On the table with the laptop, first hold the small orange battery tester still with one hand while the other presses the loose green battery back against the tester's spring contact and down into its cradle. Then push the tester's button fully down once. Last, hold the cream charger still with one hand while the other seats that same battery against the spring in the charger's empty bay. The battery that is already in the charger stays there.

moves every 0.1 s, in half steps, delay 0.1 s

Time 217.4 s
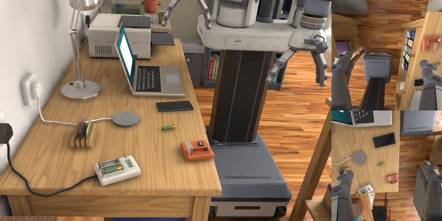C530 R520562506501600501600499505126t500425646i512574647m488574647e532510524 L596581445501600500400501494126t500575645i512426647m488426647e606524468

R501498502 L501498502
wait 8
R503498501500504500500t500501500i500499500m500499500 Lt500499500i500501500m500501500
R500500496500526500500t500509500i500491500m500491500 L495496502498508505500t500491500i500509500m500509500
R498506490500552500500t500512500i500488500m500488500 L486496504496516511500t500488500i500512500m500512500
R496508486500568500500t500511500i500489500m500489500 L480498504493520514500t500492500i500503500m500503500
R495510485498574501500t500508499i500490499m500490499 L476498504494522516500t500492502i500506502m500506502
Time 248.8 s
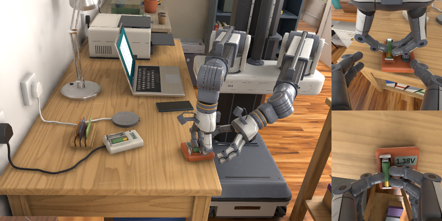C530 R534643440500600500475500597007t500487630i512512631m488512631e541584464 L545639440418551473473507596092t500555646i512446647m488446647e606607479

hold
hold
R501494502
R501488502
R503482501
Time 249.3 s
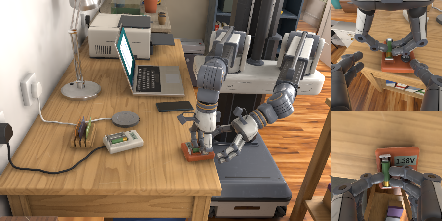C530 R534643440500600500475500597007t500487631i512511631m488511631e541583464 L545639440418551474473507596092t500555646i512446647m488446647e606607479

R501474502
R499458503t500521482i500484490m500484490
R489444505498498501500 L503496501t500505500i500495500m500496500
R457450512497494499500 L513476505498498501500t500506500
R422468521497492497500 L521452513496496502500t500506499
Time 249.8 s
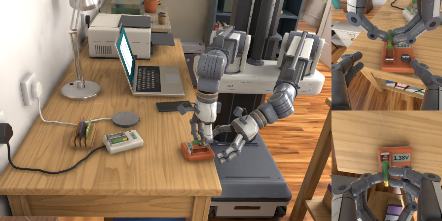C530 R531633441500600499473501596007t500487631i512511631m488511630e539575465 L546638440418551473473507596099t500559646i512443647m488443647e606606480

R399484525495490498500 L504438524496492502500t500502499
R396494526495490498500 L478440534497490503500t500499500
R396498526495490498500 L440462537497490503500
R398498525495490498500 L414488538497490503500
R398498525496490500500 L399502538497492503500
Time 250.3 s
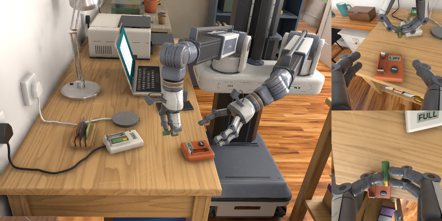C530 R505632447503600495465506593007t500487631i512511631m488511630e515574472 L537628447420549465465509593101t500560646i512441647m488442647e599598490

R397498528496490500500 L399506538498492505500
R397498528496490500500 L399506538498492505500
R398498527494488501500 L398506536498492505500
R406500524494490501500t500521480i500484491m500485491 L398504536498492505500
R414502523496492500500 L401506537498492505500
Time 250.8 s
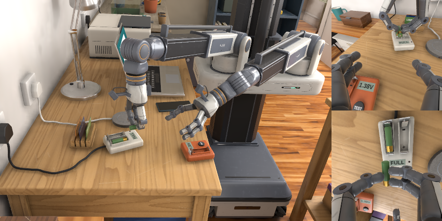C530 R479632453505599490456511589007t500487631i512511631m488511630e492574478 L511630456421545459458509591101t500559646i512441647m488442647e576602500

R435506516497494499500 L407508537497492503500
R455510511 L416512533497494503500
R479506507 L439518525497496503500
L462520517499498503500
L483512512
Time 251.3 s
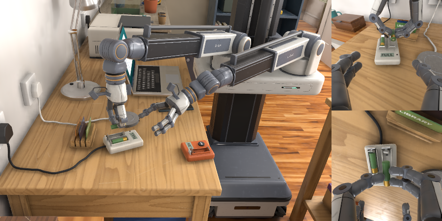C530 R468635455506599489454512588007t500488630i512512632m488512632e482576480 L492634463421542455454509588101t500559646i512441647m488442647e559607507

Rt500520483i500482489m500482489 L495504504
hold
L501498502
hold
R501498502 L496502495500498500500t500497500i500502500m500501500
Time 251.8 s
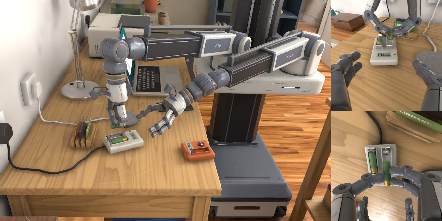C530 R469635455506599489454512588007t500488629i512512633m488512632e482576480 L491635463421542455454509588101t500559646i512441647m488442647e558608508

Rt500519484i500481487m500482488 L488512483t500484501i500511501m500510501
L479524477500498500500t500495500i500504500m500503500
L474530474i500504499m500503499
L473530479t500503499i500501499m500501499
L478526484t500503500i500500499m500499500
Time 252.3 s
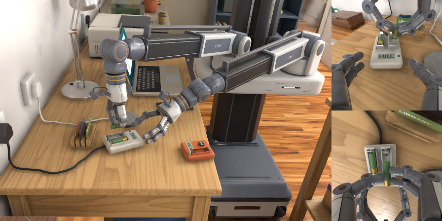C530 R468635455506599489454512588007t500488629i512512633m488512632e482576480 L486642458422542454453509588088t500553646i512448647m488448647e552613503

L485516491t500489500i500510500m500509500
L494504496t500499500i500500501m500501500
Li500499500
Lt500501500i500504500m500503500
Lt500497500i500504500
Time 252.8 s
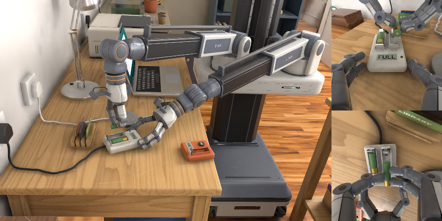C530 R468635455506599489454512588007t500488629i512512633m488512632e482576480 L484644456422542454453509588083t500551646i512451647m488451647e550616501

Lt500495500i500505500
Rt500519485m500481487 Lt500496500i500504500m500504500
Lt500497500
Li500502500
Lt500502500m500500499
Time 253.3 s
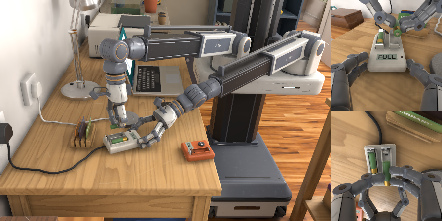C530 R468635455506599489454512588007t500488629i512512633m488512632e482576480 L484644456422542454453509588073t500546646i512457647m488456647e550616501

Lt500488499i500510499m500510499
Lt500474496i500520497m500520497
Lt500468493i500524496m500525496
Lt500476496i500515498m500520498
Lt500481497i500514498m500518498
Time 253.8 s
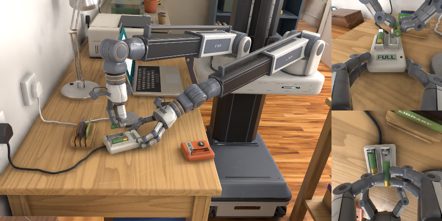C530 R468635455506599489454512588007t500488629i512512633m488512632e482576480 L484644456422542454453509588066t500543645i512462646m488457646e550616501

Rt500518486i500481486 Lt500488499i500509499m500513499
Lt500491499i500506499m500511499
L503496503t500494500i500504500m500509500
R502502504 L512496512t500495500i500503500m500507500
R502508504 L521496519t500496500i500501500m500506500
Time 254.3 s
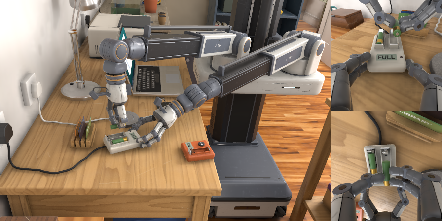C530 R468635455506599489454512588007t500487630i512512632m488512632e482577480 L484644457422542454453509588068t500544646i512462646m488457647e551616502

R502510505 L518498516t500496500
R502508505 Lt500497500i500499500m500505500
R502504504
Lt500498500
Lm500504500
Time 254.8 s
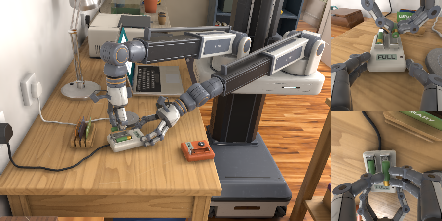C530 R469638456506599489454512588007t500487630i512511632m488512632e482579481 L486644459422542454453509588068t500545646i512462646m488457647e553616504

hold
hold
R504500500500498500500 Lt500498500
R505504498
R504508498500498500500
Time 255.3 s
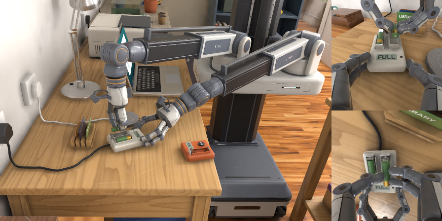C530 R469638456506599490453512588007t500487630i512511632m488512632e482579481 L486644459422542454453509588069t500545646i512462646m488457647e553616504

R502510499
R500510500
R500510500
R500508500
R501508502
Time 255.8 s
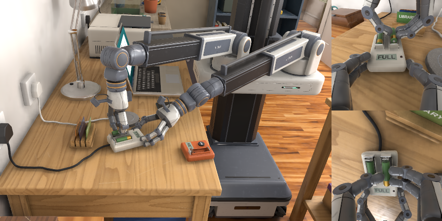C530 R469641456506599490453512587007t500487631i512511631m488511631e482582481 L486644459422542454453509588069t500545646i512462646m488457647e553616504

R503508503
R503506503
R503502501
R504502500t500516489i500487492m500487492
Rt500506496i500495498m500496498
